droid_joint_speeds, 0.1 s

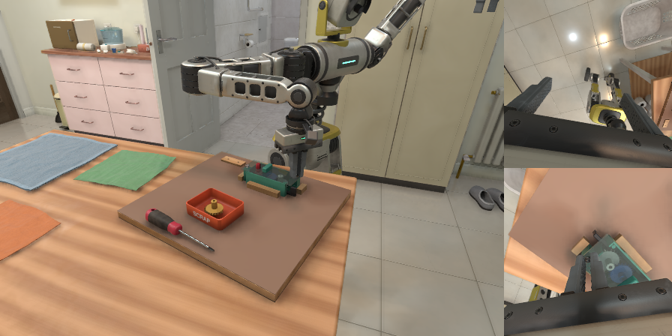R joints 86 104 -88 131 -90 88 -136, 263 -403 1002, 0 0 -100, -30 -95 0, 10. L joints -21 147 49 71 139 -114 28, 386 265 1375, 0 0 -100, 0 -100 0, 110. Torso joints 463. Base. Camera 733 -957 1400, -67 57 -47, 65 76 0

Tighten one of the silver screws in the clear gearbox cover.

[0.00, 0.00, 0.00, 0.00, 0.00, 0.00, 0.00, 0.92, 0.00, 0.00, 0.00, 0.00, 0.00, 0.00, 0.00, 0.00, 0.000, 0.000, 0.000, 0.00]
